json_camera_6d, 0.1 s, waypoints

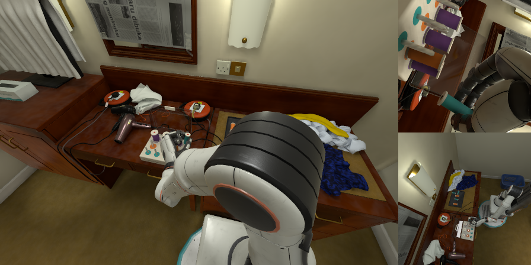R -65 30 746, 56 -44 70, -80 -51 31, 17, tips 21 47 177, 33 85 178, 9 85 178, -15 60 80, -31 59 73. Base. Head 13 48. Camera 747, 0 -67 -74
{"arm": {"position": [-0.065, 0.030, 0.746], "rotation": [-0.220, 0.738, 0.638, -0.801, -0.510, 0.313], "gripper": 0.017, "thumb": [0.021, 0.047, 0.177], "index": [0.033, 0.085, 0.178], "middle": [0.009, 0.085, 0.178], "ring": [-0.015, 0.060, 0.080], "little": [-0.031, 0.059, 0.073]}, "base": [0.000, 0.000, 0.000], "head": [0.221, 0.836]}

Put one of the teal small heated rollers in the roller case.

{"arm": {"position": [-0.101, 0.030, 0.738], "rotation": [-0.146, 0.738, 0.659, -0.877, -0.404, 0.258], "gripper": 0.003, "thumb": [0.022, 0.059, 0.174], "index": [0.033, 0.080, 0.176], "middle": [0.009, 0.080, 0.176], "ring": [-0.015, 0.060, 0.079], "little": [-0.030, 0.058, 0.074]}, "base": [0.000, 0.001, 0.000], "head": [0.220, 0.836]}
